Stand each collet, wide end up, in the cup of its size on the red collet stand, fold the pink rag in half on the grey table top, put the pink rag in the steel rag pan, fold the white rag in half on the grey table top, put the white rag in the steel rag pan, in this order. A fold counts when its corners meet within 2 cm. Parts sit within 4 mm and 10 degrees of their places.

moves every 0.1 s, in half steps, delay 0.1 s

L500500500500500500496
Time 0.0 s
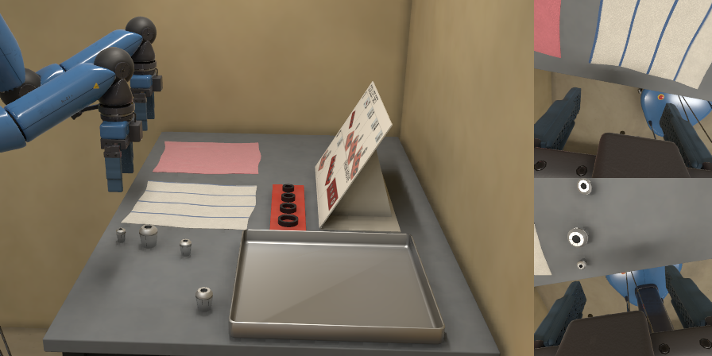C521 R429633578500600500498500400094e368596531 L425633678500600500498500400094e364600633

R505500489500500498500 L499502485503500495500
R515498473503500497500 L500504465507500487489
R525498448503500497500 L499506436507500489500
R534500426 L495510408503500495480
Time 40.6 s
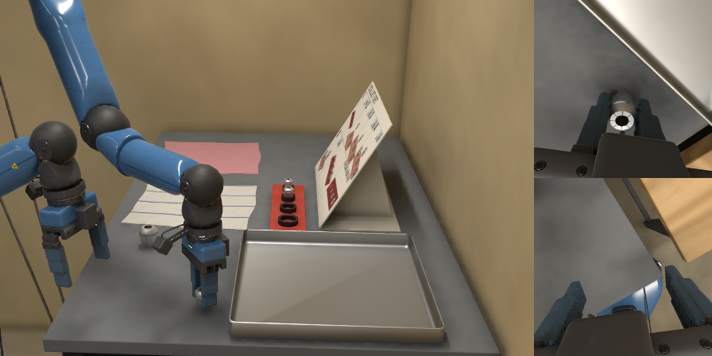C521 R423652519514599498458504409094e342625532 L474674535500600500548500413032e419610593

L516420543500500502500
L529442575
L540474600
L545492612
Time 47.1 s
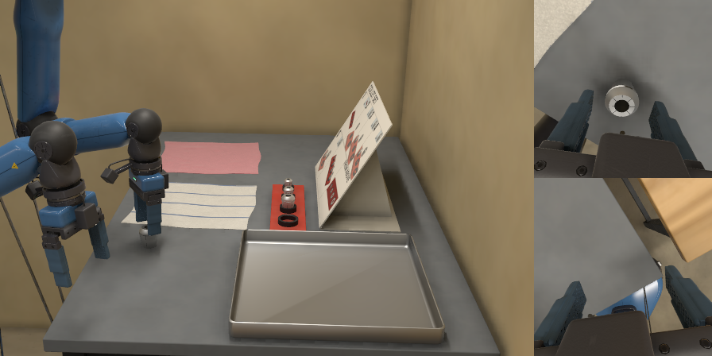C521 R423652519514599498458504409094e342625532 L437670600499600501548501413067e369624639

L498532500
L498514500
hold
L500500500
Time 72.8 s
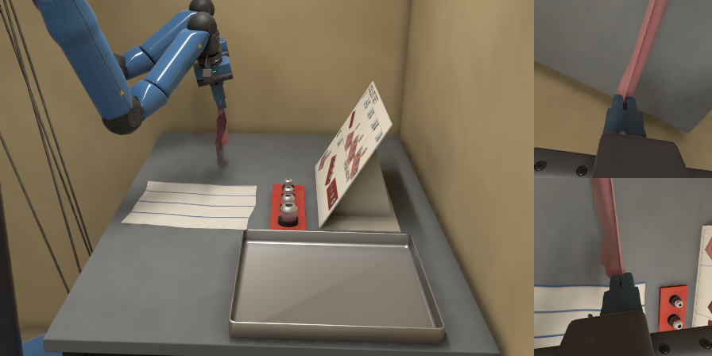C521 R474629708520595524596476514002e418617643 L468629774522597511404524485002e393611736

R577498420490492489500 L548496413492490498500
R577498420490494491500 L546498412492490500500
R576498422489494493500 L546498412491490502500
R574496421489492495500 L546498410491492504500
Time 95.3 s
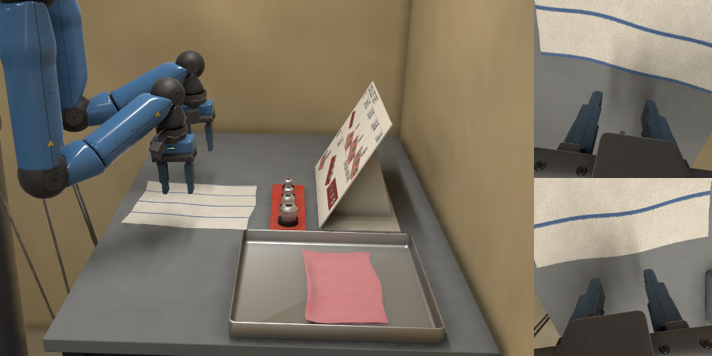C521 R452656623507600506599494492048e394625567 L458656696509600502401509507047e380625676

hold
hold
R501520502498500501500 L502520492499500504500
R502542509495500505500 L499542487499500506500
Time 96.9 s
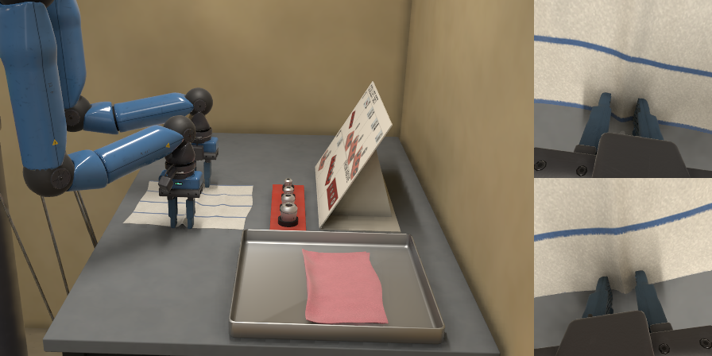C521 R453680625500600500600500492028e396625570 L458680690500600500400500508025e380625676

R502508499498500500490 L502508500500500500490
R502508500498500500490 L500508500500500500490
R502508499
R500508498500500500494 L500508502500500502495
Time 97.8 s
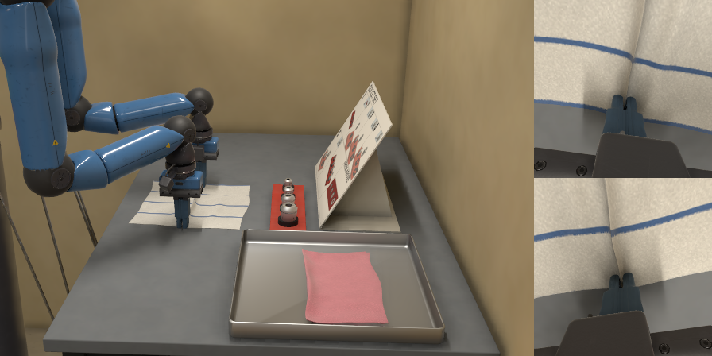C521 R453680625500600501600500492003e396625570 L459680690500600500400500508003e380625676

hold
R499488498 L498488501
R495464497 L495464503500500498500
R492434500500500498500 L491434504501500496500
R484414500503500495500 L485414503501500494500
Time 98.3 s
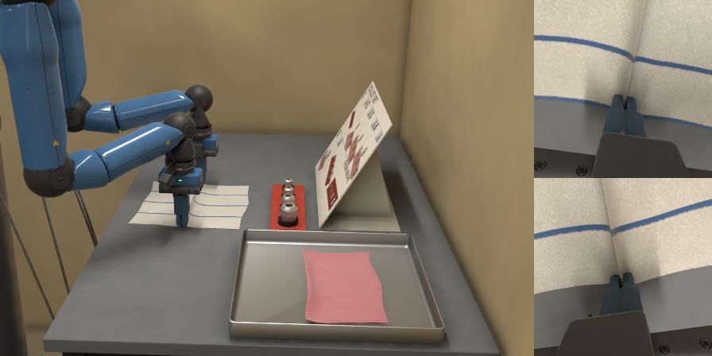C521 R453676625500600501600500492003e396625569 L458676690501600500400501508003e379625675

R476408498508500492500 L477406503503500488500
R469408499513500489500 L468406503504502482500
R465412502517500488500 L464412504505500479500
R463422501520500486500 L464420506505500479500
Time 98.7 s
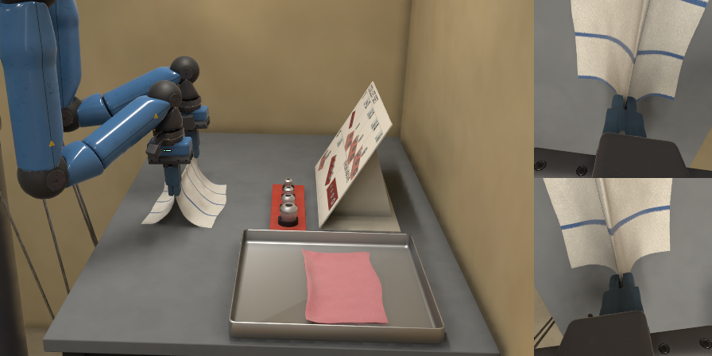C521 R449656625507599507599494492003e393625567 L453656691510599502401510509003e374625674

R469440501515500487500 L470440505506500483500
R477460501510500492500 L479460503505500489500
R490480500505500497500 L489480502501500494500
hold
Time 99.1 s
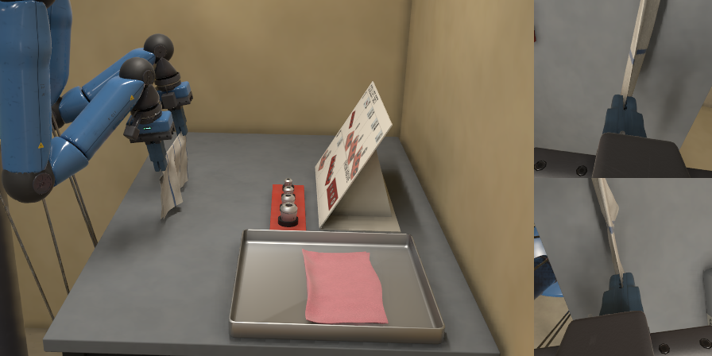C521 R442643626516597519599486491003e388625561 L447643691523597505403523509003e365624672

R500500500500500500500
L501500502
hold
hold
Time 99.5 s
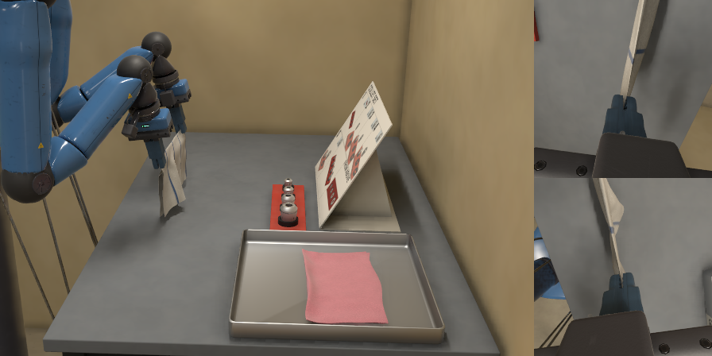C521 R442642626516597520598485490003e388625560 L447642691524597505403523509003e364624672

hold
hold
hold
hold
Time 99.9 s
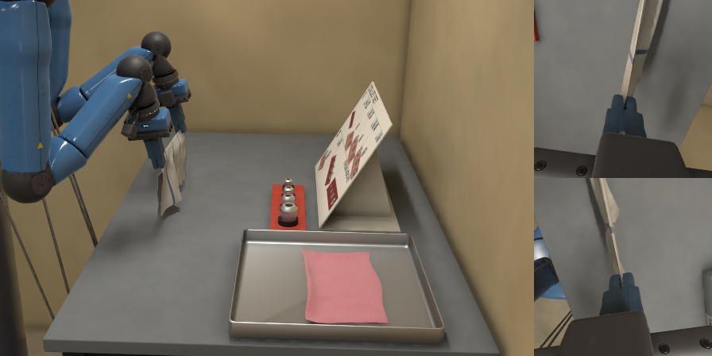C521 R441642626516597520598485490003e388625560 L446642691524597505403523509003e365624672

hold
hold
hold
hold
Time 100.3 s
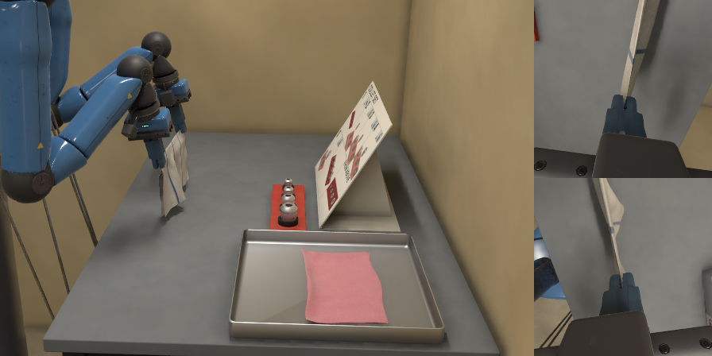C521 R441642626516597520598485490003e388625560 L446642691524597505403523509003e365624672

hold
hold
hold
hold
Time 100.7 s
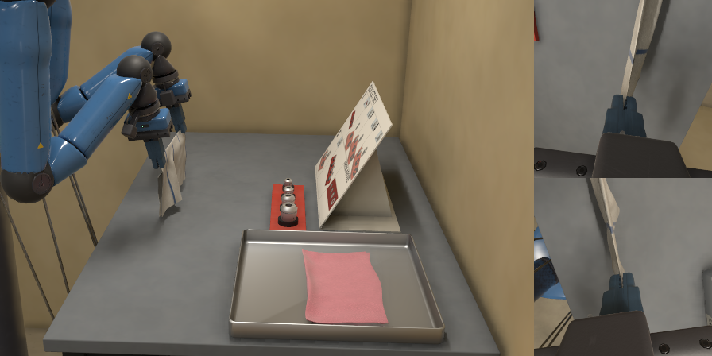C521 R441642626516597520598485490003e388625560 L446642691524597505403523509003e365624672

hold
hold
hold
hold
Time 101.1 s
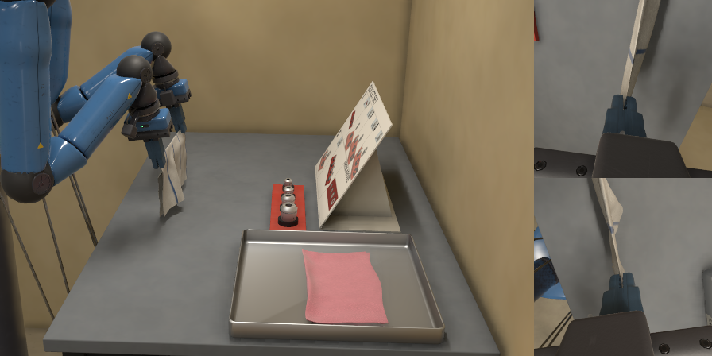C521 R441642626516597520598485490003e388625560 L446642691524597505403523509003e365624672

hold
hold
hold
hold
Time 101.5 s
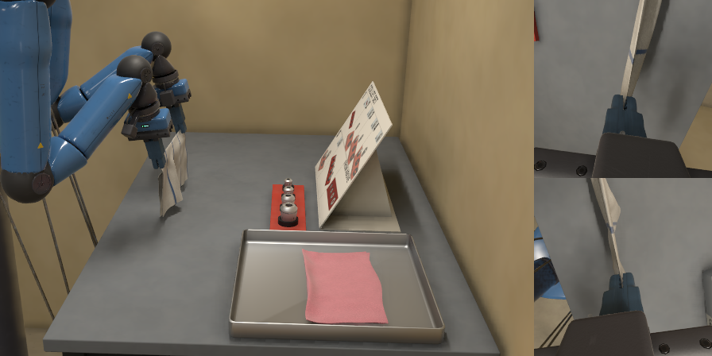C521 R441642626516597520598485490003e388625560 L446642691524597505403523509003e365624672

hold
hold
hold
R519510496496502501500 L520510501501500502500
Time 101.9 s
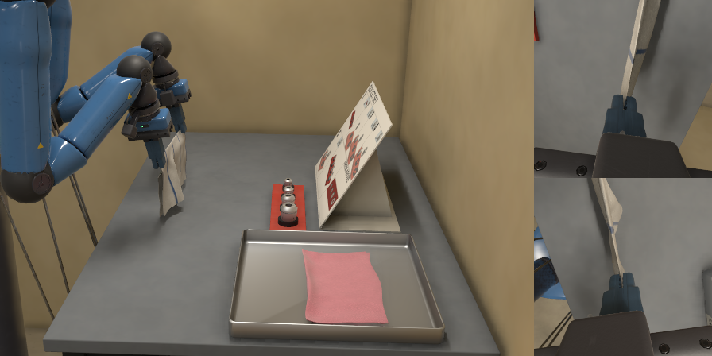C521 R441642626516597520598485490003e388625560 L446642691524597505403523509003e365624672

R545522494491502502500 L545522501501500504500
R567528494491500504500 L568528500499500506500
R582532491491500504500 L585530498498498508500
R589534488488502505500 L592532495498498510500
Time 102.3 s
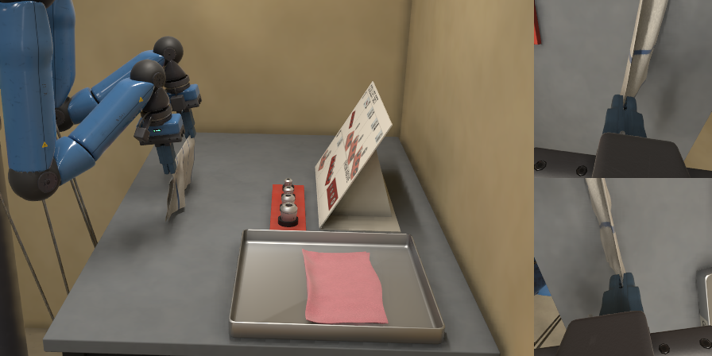C521 R450646625515598516599487491003e392625565 L455646691521598505403520509003e373625674

R587536488486502507500 L588536494497500514500
R579546488485500513500 L580546494497500520500
R570558490483500519500 L571556496496500524500
R560570492487500513500 L560568498498500518500
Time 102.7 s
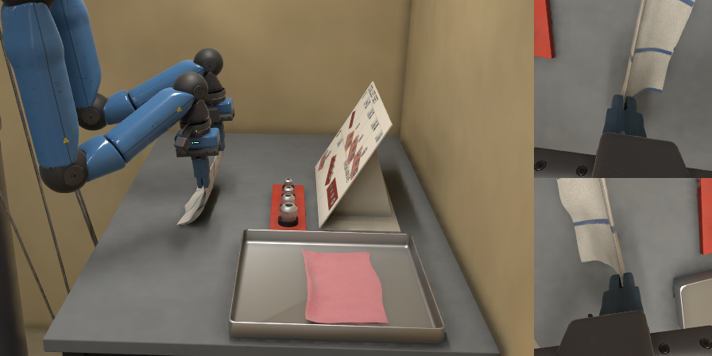C521 R468655624508599507599493491003e404625575 L474655690509600502401509508003e394624678

R551576492492500506500 L551576500500500508500
R545572492495502503500 L544570498
R541560491 L542558498
R537548492 L539546499
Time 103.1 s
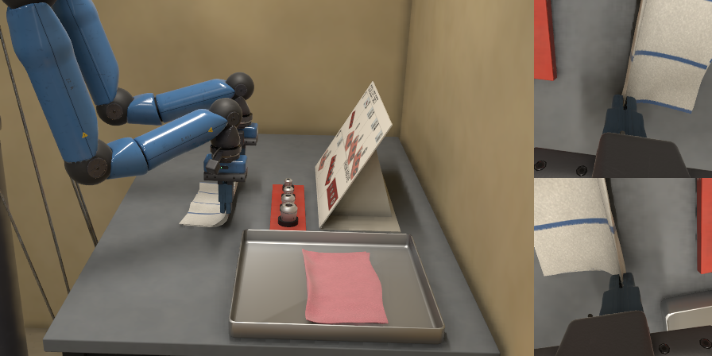C521 R481670623500600500600500491003e413623580 L486671689499600500400499508003e407621679

R532534493500500500525 L533534500500500498525
R518518494 L518518502
R505506495498500500500
R499502496
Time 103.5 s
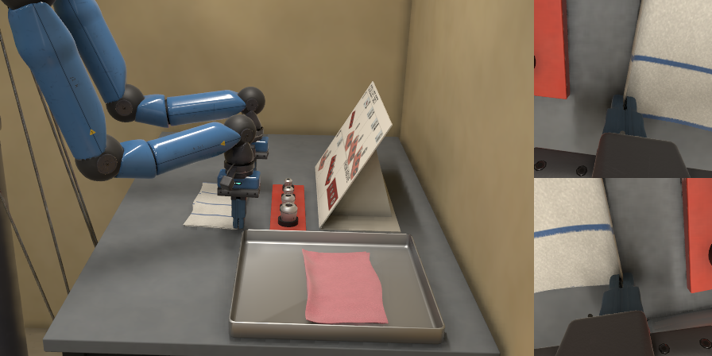C521 R487678622499600501600501491003e418621582 L492678688500600500400500508003e413619679

L500498500
hold
hold
L500500500
